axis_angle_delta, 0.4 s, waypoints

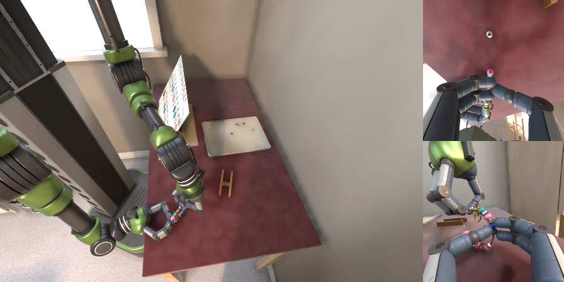R 444 -144 49, 96 26 13, 26 -96 -2, 4, tips 0 -11 128, 12 9 131, -12 11 130. L 467 -81 64, -14 -12 -98, 97 -22 -11, 0, tips 0 6 128, 12 -5 130, -12 -4 130. Base. Camera 625 -303 732, -20 61 -77, 94 35 2

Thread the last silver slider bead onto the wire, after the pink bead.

right position: 0.0 0.0 0.0; gripper: 0.0; thumb: 0.0 0.3 -0.1; index: 0.0 -0.1 -0.1; middle: 0.0 -0.8 -0.6
left position: 0.0 0.0 0.0; rotation: -0.56 -0.03 0.83 0.2; thumb: 0.0 0.0 -0.1; index: 0.0 0.0 -0.1; middle: 0.0 0.0 -0.1
base: 0.0 0.0 0.0
